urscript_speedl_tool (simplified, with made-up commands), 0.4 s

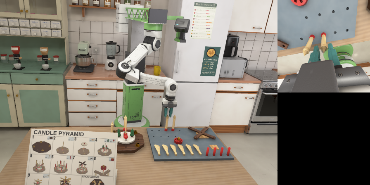R 251 690 1368, 0 100 0, -100 0 -9, 25. Base. Camera 834, 2 36 93, 100 -6 0

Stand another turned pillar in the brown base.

speedl(in_tool([0.000, 0.000, 0.000, 0.00, 0.00, 0.00]), a=5)
rq_move(255)
set_base([0.000, 0.000, 0.000])
